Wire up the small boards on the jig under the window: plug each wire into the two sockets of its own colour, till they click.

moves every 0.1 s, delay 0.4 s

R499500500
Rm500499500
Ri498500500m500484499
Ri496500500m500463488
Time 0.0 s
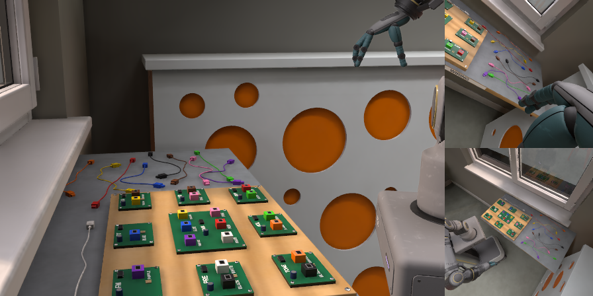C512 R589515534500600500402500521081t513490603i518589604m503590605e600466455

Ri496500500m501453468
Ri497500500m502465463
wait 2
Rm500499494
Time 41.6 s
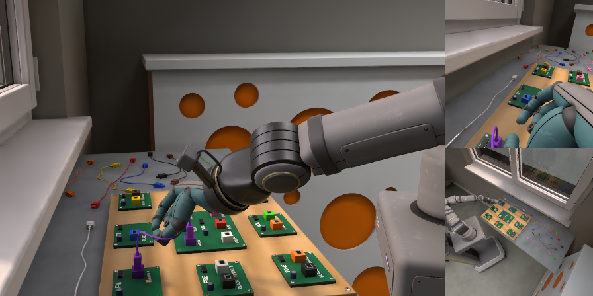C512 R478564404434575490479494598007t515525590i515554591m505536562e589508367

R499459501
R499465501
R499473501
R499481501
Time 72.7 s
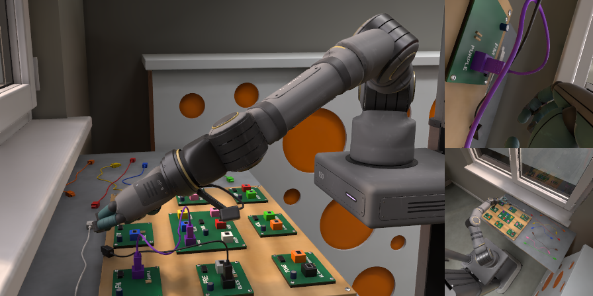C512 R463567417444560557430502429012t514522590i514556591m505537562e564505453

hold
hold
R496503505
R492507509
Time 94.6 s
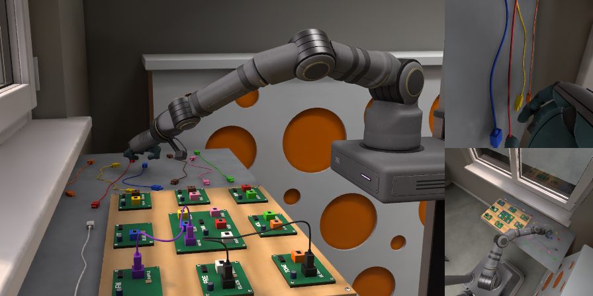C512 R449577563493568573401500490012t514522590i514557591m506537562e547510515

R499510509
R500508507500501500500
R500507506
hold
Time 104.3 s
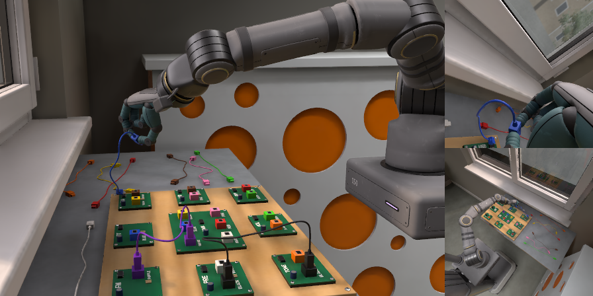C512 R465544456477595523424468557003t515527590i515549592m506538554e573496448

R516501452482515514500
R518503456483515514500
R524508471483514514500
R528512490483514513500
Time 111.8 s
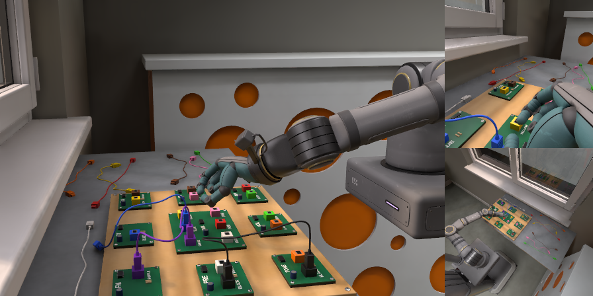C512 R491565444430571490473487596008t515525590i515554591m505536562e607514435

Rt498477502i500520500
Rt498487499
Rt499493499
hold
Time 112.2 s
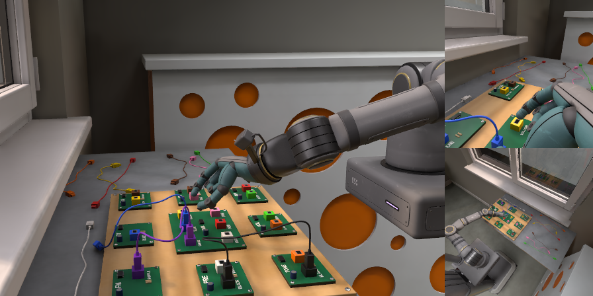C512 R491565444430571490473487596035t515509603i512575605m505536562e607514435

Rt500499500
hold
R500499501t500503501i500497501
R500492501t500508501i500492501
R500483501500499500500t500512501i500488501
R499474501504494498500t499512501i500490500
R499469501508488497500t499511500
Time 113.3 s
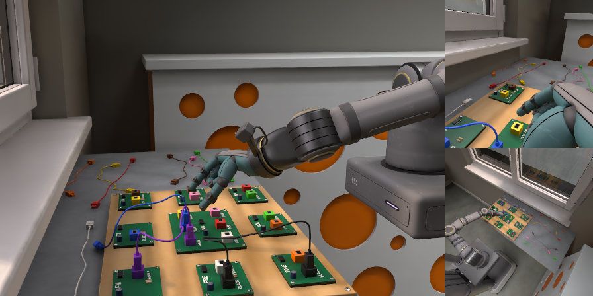C512 R491561444431571490472487595042t513501605i513575606m505536562e607512436

R494476498514479494500t500509500i500487500
R491480496514478494500t500510500i500493500
R486485492514479495500t500504500i500494500
R482490490514479495500t500505499
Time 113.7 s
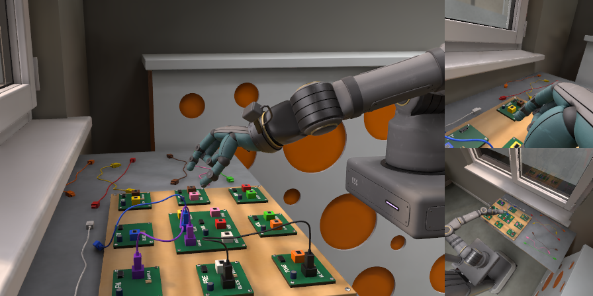C512 R491553444437576487455477586026t513513605i513566606m505536562e609503438

R480494488514479494500t501504498i501493498m500500499
R479497487514479494500t500502500i500499500m500501500
R479498487514478494500i500501500m500501500
R479499487514478494500m500500501
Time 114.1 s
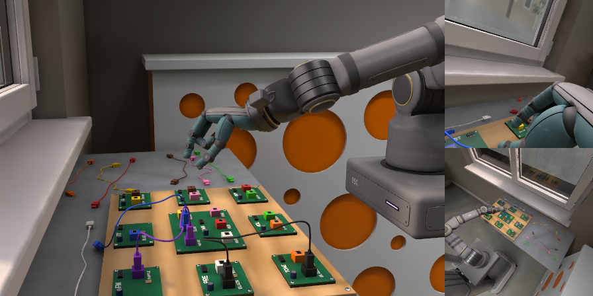C512 R489546442445582485436469570010t513523605i513555606m505536562e608494442

R479499487514478494500
R479499487514478494500
R478498486514478494500
R478498487514479494500
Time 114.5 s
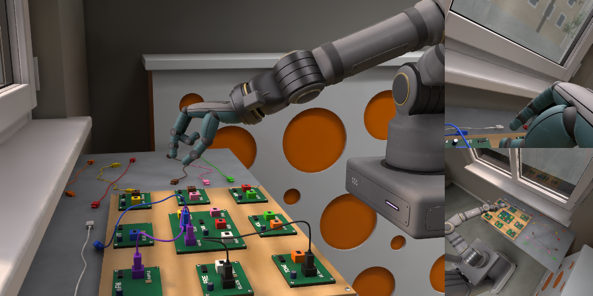C512 R484545438453587487420465549007t513525604i513552606m505537562e601489445

R478498486514479494500
R479498486514479495500
R479498486514478495500
R479498486514478495500
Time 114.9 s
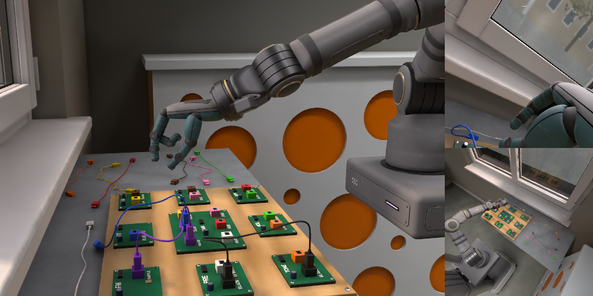C512 R478546434462592491410465524007t513525605i513553605m505537563e592484450

R479498486513478494500
R479498486513479494500
R479499486513479494500
R480501487514479494500
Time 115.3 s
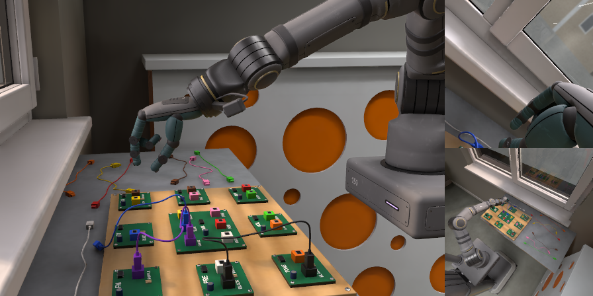C512 R472546430468595498405468499007t513525605i513553605m505537563e581480457

R482505488514478494500
R484510490514478494500
R489515493513478494500
R493521495513479494500
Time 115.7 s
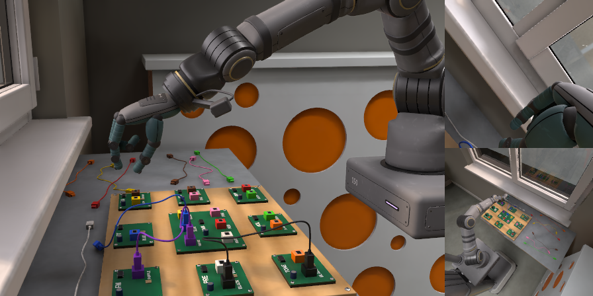C512 R466545426474596505406476474007t513525605i513553605m505537563e569480465

R496528498512481495500
R498535499511483496500
R499538500507488497500
R500536500
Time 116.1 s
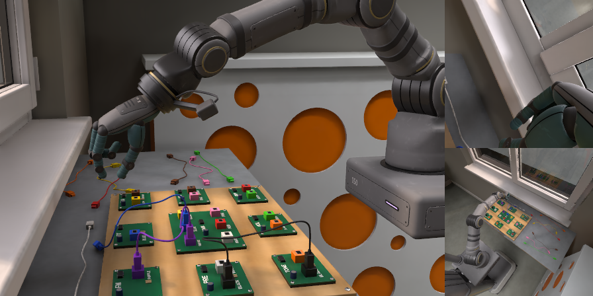C512 R461548422478596515414488451007t513525605i513553605m505537563e559486469

R500530501
R501522501
R501514501
hold
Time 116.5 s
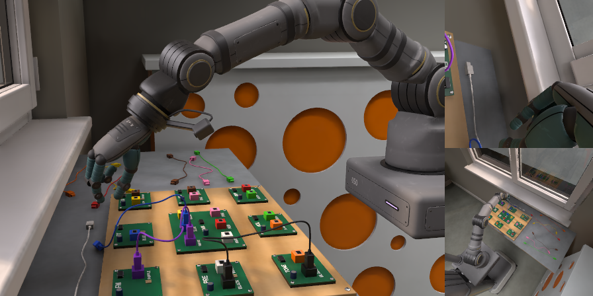C512 R460557422479595522424499435007t513525605i513553605m505537563e553492471

hold
hold
hold
hold
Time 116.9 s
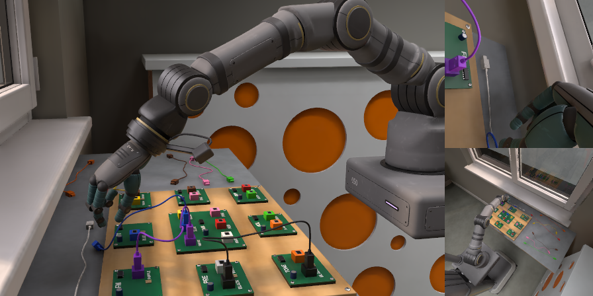C512 R460565422479595523426500433007t513525605i513553605m505537563e551495470

hold
R499502501500503500500
R498504501500507500500
R496508501500513500500
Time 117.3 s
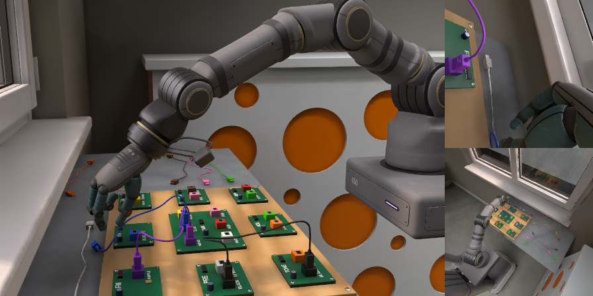C512 R460566422479595523426500433007t513525605i513553605m505537563e551496470

R495510501500517500500
R495512501500521500500
R495513501500522500500
R495513501500520500500
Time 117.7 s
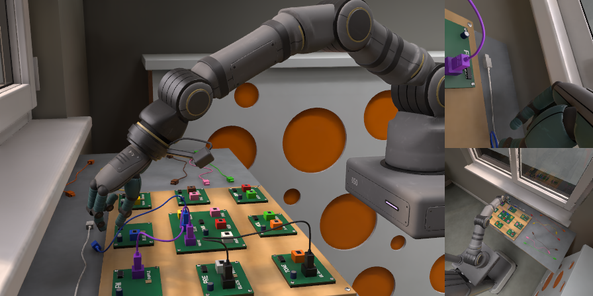C512 R460567422480595523424500435007t513525605i513553605m505537563e551496469

R496512501501516500500
R497512502
R498512503500506500500
R498511503
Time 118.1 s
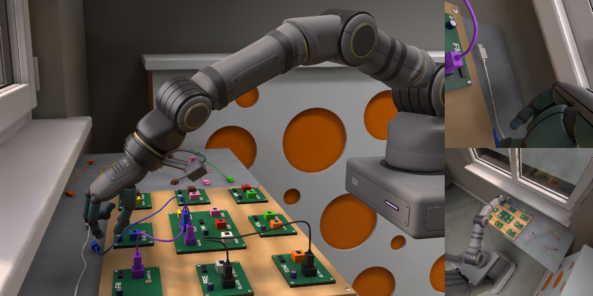C512 R459570422485595527413500450007t513525605i513553605m505537563e552501464

R499510503
R499507503
hold
hold
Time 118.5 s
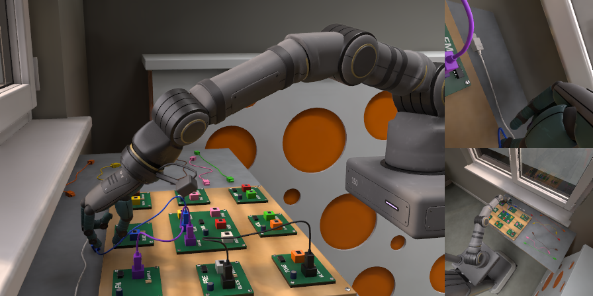C512 R458574423489595529407501463007t513525605i513553605m505537563e551508461

hold
hold
hold
Rt500505500i500495500
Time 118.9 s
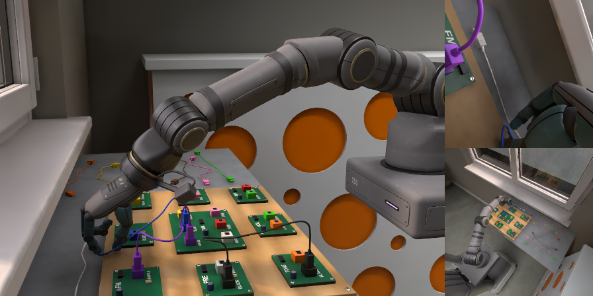C512 R458576423489595529407500464007t513525605i513553605m505537563e551509460

Rt500506500
Rt500506500i500494500
Rt501507500i501494500
Rt501507499i501494499
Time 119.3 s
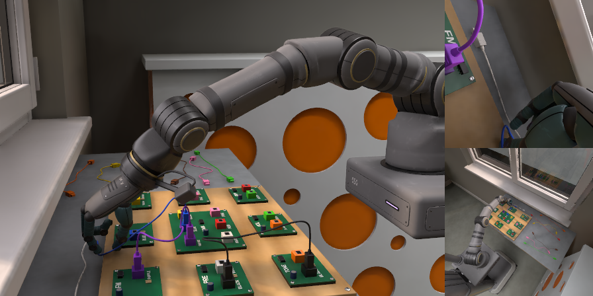C512 R458576423489595529407500464007t513526605i513553605m505537563e551509460

Rt501508499i501493498
Rt501508499i501494498
Ri500501500
Rt502507499i500501500
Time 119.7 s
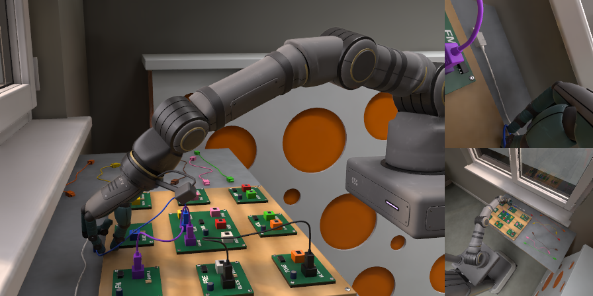C512 R458576423490595529407501464000t512530605i513547606m505537563e551509460

Rt502507498i501496499m500500499
Rt502510496i501490497m500500497
Rt502511496i501489496
Rt503512496i502488496m500500497
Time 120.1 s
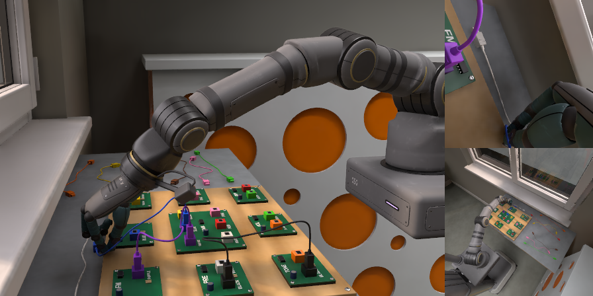C512 R458576423489595529407500464000t511534605i514543605m505537563e551509460

Rt503513495i502488495m500500497
R500498501
R500492501m500500497
R500485501t503513496
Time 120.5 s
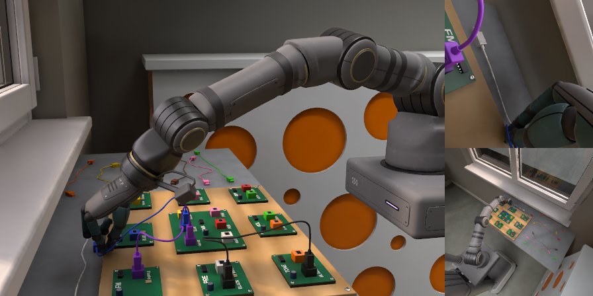C512 R458576423489595529407500464000t511536605i514543605m505537560e551509460

R500478502500499501500t503512496i502489496m500500497
R502476505500498500500t503513496i502489496
R506476512500494500500m500500498
R511481520500490500500i502488495m500501498
R516487528500486500500t503505498i501495498m500501499
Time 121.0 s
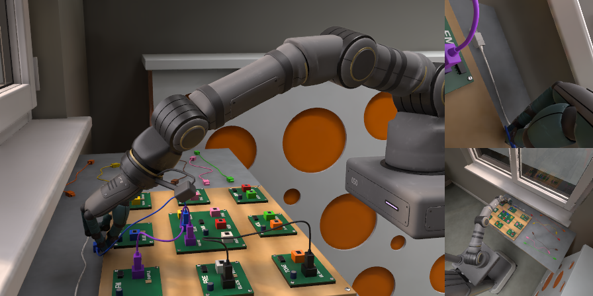C512 R458575423489595529407500464000t510536605i514543605m505537556e551508461

R519493534500484500500i501495498m500500502
R521497537500482500500t503504498m500499503
R522499538500481500500i501495498m500499503
R523499538500481500500
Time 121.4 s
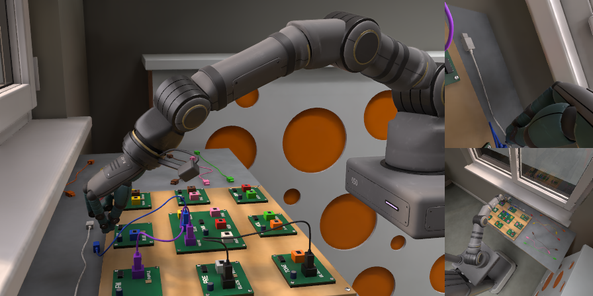C512 R459568426488595528408500460000t510537605i514543605m505537554e553501463

R523499538500481500500i501496499
R523499538500481499500
R522500538500481499500
R522500538500481499500
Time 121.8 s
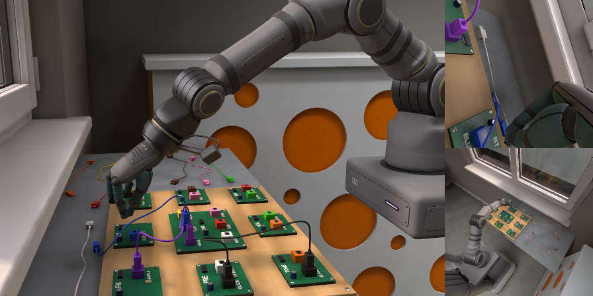C512 R464567436483595526417500445000t511535605i514543605m505537556e556487471

R520501536500482500500t502504498
R518504532500484500500
R514509526500487500500
R509514517i500497499
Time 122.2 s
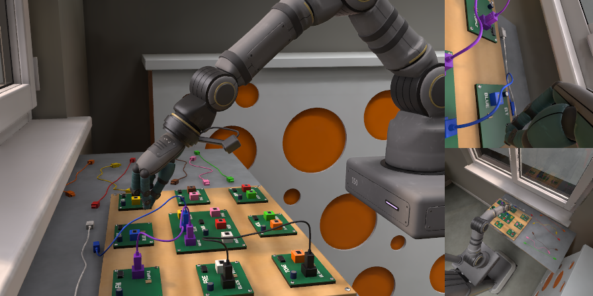C512 R471567447478595522429500429000t511536604i515544606m505537557e557479486

R505517510500495500500
R502518505t501504499
R501517503i501497499
hold
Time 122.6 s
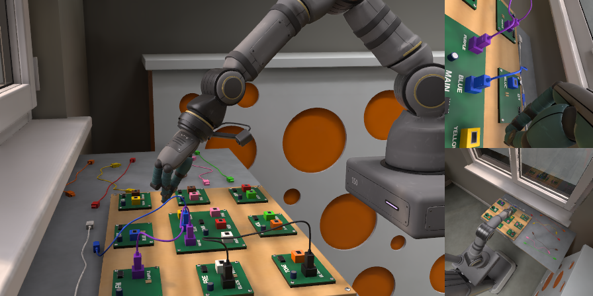C512 R477568457475595518443500418000t511535604i515543606m505537557e557477502

hold
R500502500
hold
hold
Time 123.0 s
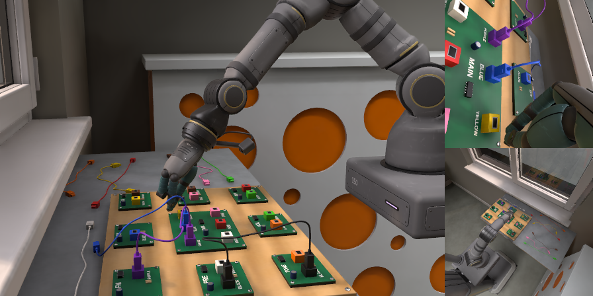C512 R478573459474595517446500416000t511535604i515543606m505537557e555479506

hold
R500499501t501503498i500498499
R500498501t501498499i500503500m500500502
Rt501491500i500509501m500500504
R500498501t501488501i499512501m500500505
Ri498509500
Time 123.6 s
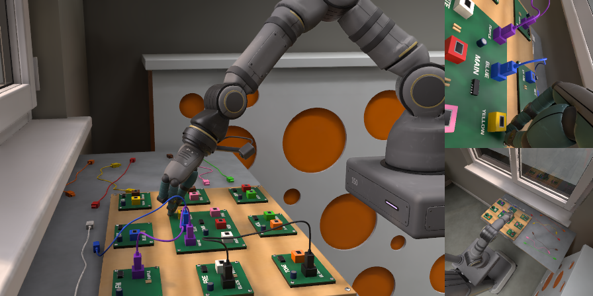C512 R478575459474595517446500416000t511535604i515543606m505537557e555480506

R500498500t500495500
R501494500t500499500
R502489499
R504480498i499500500
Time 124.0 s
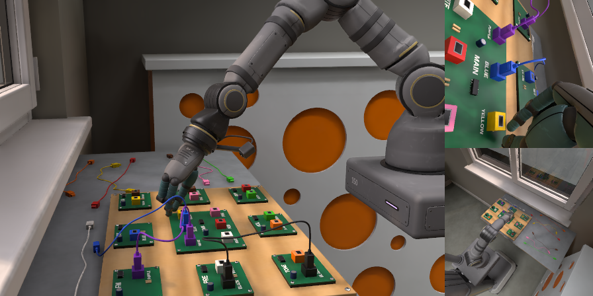C512 R478574459474595517446500416003t512528604i515551606m505536560e555480506

R505474497t500501500
R506472496
R505474497
R504482498
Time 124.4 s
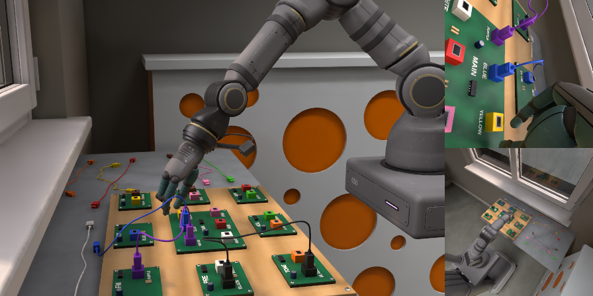C512 R478573459474595517446500416010t512524604i514555606m505537562e555479506

hold
hold
hold
hold
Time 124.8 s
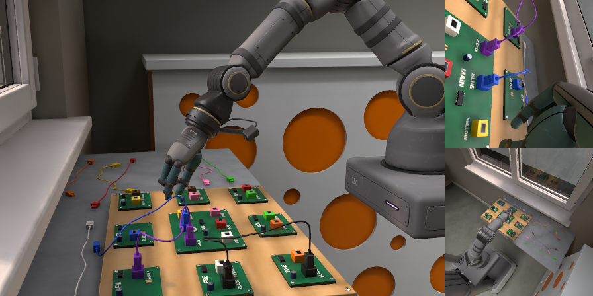C512 R480566458474595517446500416009t512524604i513555606m505537562e560475506

R499491501
R499482501499502500500
R499472501496507500500
R500468501492513500500
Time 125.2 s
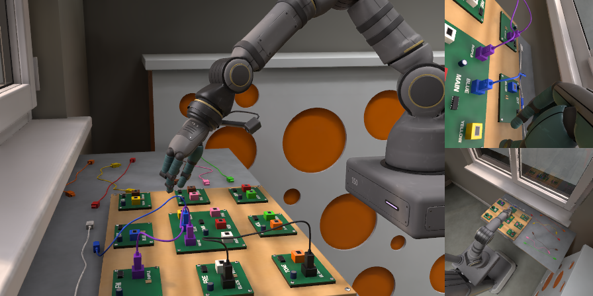C512 R480563458474595517446500416009t512524604i513555606m505537562e561474507

R500468501489519500500
R499471501487522500500
R498474499486523499500
R497477497486523499500
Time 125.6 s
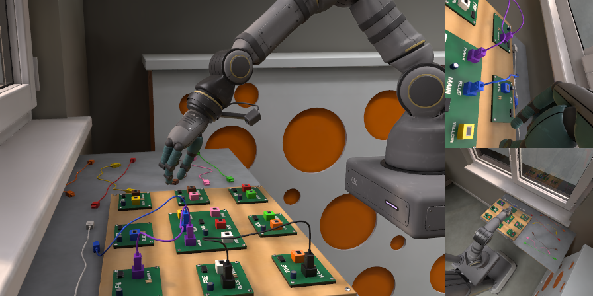C512 R480558458474595516444499417009t512524604i513555606m505537562e563473507

R495481493486523500500
R493486488486524500500
R491491483486524500500
R489495481486524500500
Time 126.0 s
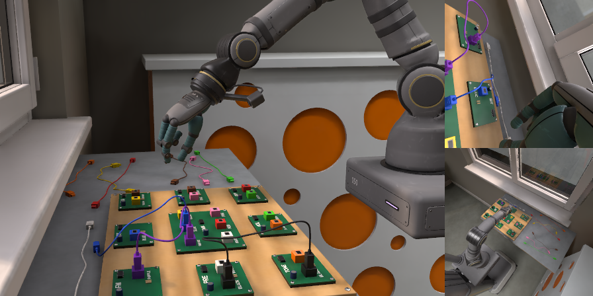C512 R480549458478597509427489432009t512524604i513555606m505537562e569469504

R488497480486523500500
R489498480486523500500
R489498480486523500500
R489498480486524501500
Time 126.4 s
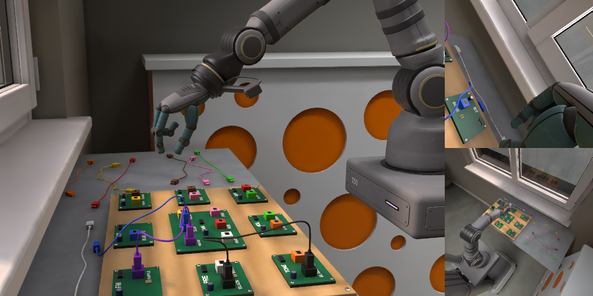C512 R478546454480598500413482454009t512524604i513555606m505537562e573467496

R489498480486524501500
R488498479486524501500
R489498479486524501500
R489498479486524501500
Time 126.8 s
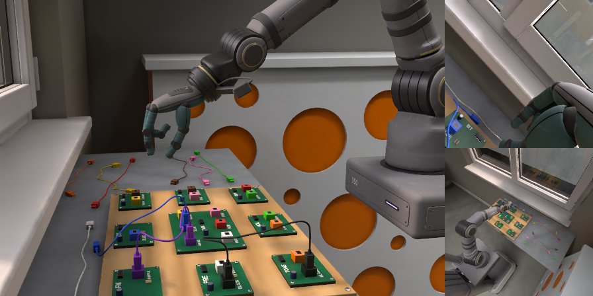C512 R475545447479597491405478479009t512524604i513555606m505537562e574468484

R489499479486523501500
R489499479486523501500
R489500479486523500500
R490500480486523500500
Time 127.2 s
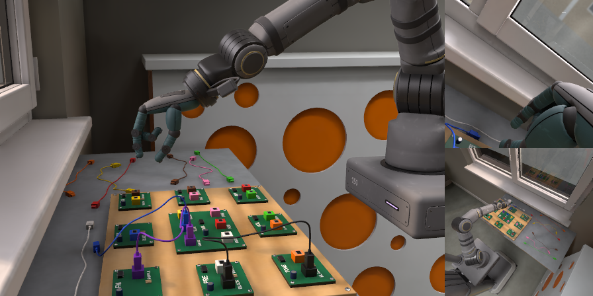C512 R472545441476595482403476507009t512524604i513555606m505537562e577472470

R490501479486523500500
R491503480486523500500
R491508482486524500500
R493513485486524500500
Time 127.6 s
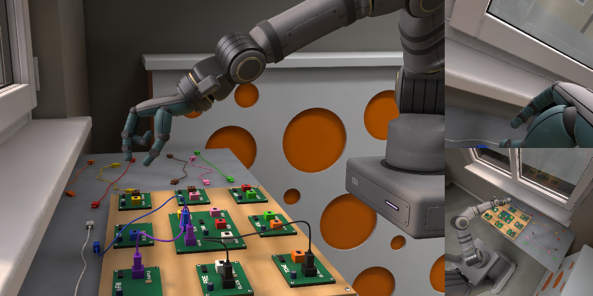C512 R468545434470592475408479533009t512524604i513555606m505537562e578480459

R495518490486524500500
R497523494486523500500
R499529498487521500500
R500536500488519500500
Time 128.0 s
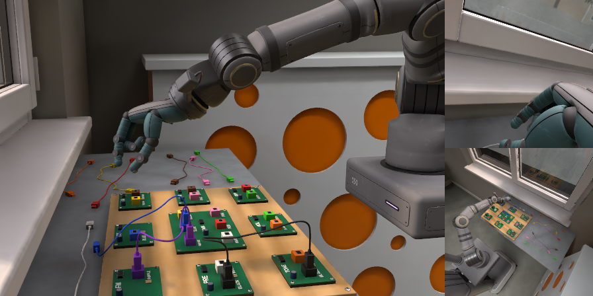C512 R465546428464588470419486557009t512524604i513555606m505537562e578489450

R500538501492514500500
R500537501495508500500
R500531502
R500524501
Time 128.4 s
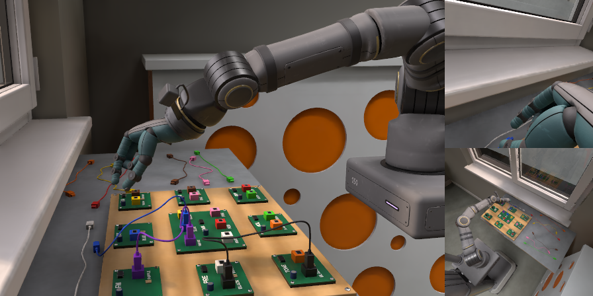C512 R464553426456584467435496576009t512524604i513555606m505537562e577498445

R500515501
R500508501
hold
hold
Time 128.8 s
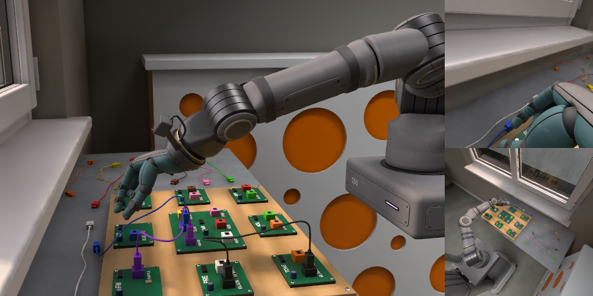C512 R464564426453582467442500582009t512524604i513555606m505537562e576505442

hold
hold
R499500500500504500500
R498501499500508500500
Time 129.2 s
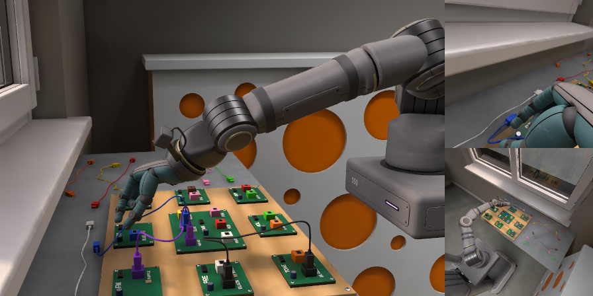C512 R464567426453582467442500582009t512524604i513555606m505537562e576507442

R498502498500514500500
R497504497500519500500
R497505496500523500500
R496506495500525500500
R497505496500523500500
R496504496500520500500
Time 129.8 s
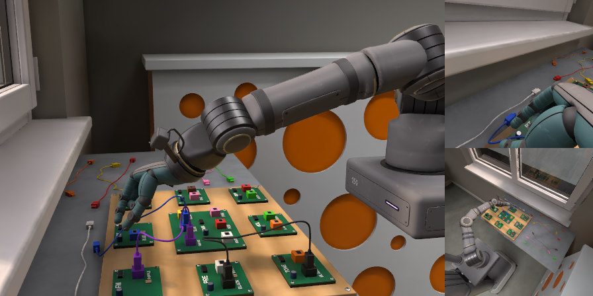C512 R464567425451582470447500585009t512524604i513555606m505537562e575510442

R498504497500517500500
R501504500500513500500e453532540
Re467523531
hold
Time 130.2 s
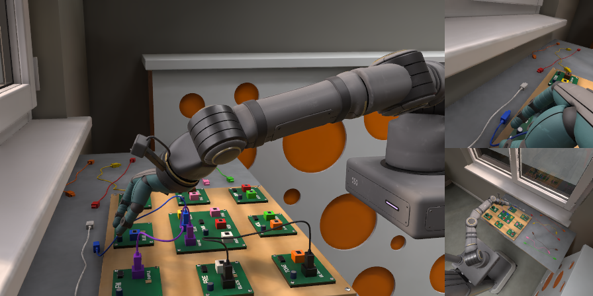C512 R463568424445582482469500595009t512524604i513555606m505537562e567519444

hold
hold
hold
hold
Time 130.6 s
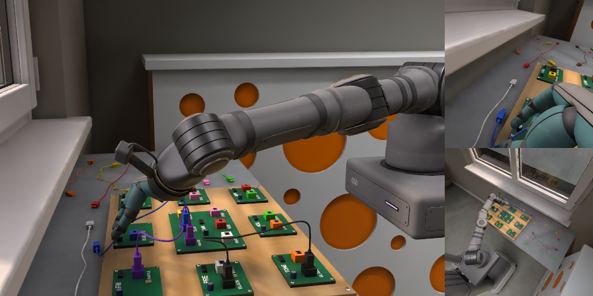C512 R462570424443582492485500599009t512524604i513555606m505537562e554528454

R498499499500496500500e515490483
R498499501500492500500e533479470
R499499502499486500500
R501500504500481500500
R502501505500478500500
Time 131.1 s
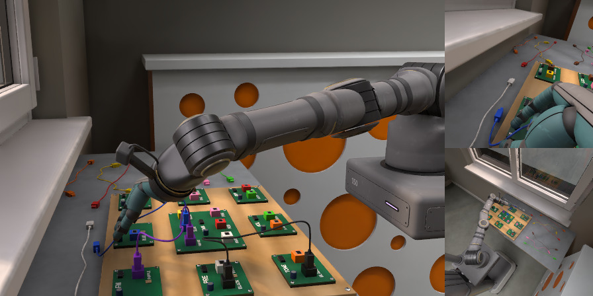C512 R463570424443582492486500599009t512524604i513555606m505537562e553529455

R501501505500476500500
R500501505500475500500
R500501504500475500500
R499503503500477500500
